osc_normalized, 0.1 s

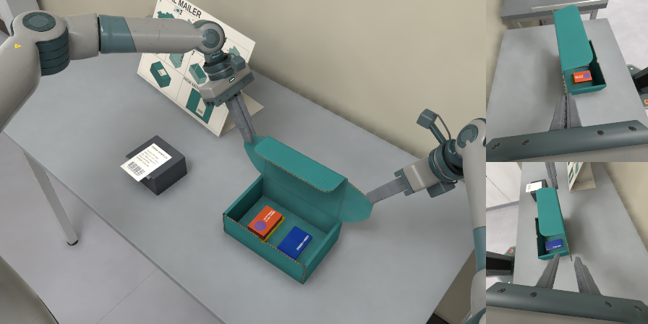R 739 -189 251, -3 50 -87, 94 -29 -20, 38. L 736 159 194, -2 -50 -87, -100 0 3, 2. Base. Camera 101 -368 1038, 50 43 -75, 65 -76 -1

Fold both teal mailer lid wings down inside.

[0.011, 0.049, -0.090, 0.000, -0.001, 0.014, 0.47, 0.000, 0.000, 0.000, 0.000, 0.000, 0.000, 1.00, 0.000, 0.000, 0.000]
